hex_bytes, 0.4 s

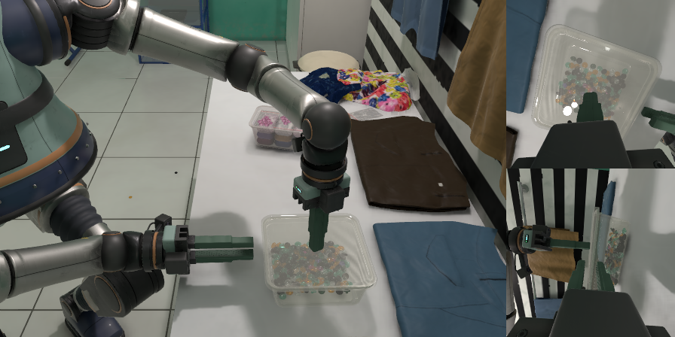R -9 588 601, 100 0 4, 0 100 0, 18. L 110 575 601, 1 100 -1, -90 1 -43, 0. Camera 656, 0 57 82, 100 0 0

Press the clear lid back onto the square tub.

801804807800800800C6D8087FD774800800800FFF
